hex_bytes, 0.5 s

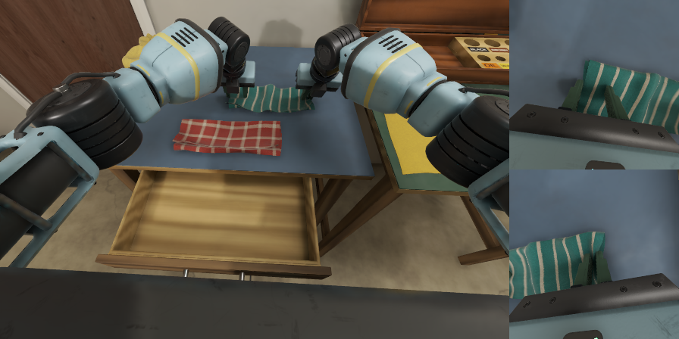R 160 432 546, -6 91 41, 100 7 -1, 10. L -55 427 553, 1 92 40, 100 1 -4, 41. Base. Head 3 57. Camera 1229, 0 84 54, 100 0 0

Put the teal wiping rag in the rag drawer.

800800800800800800F3A7FE7FC854800800800A14800800800800800
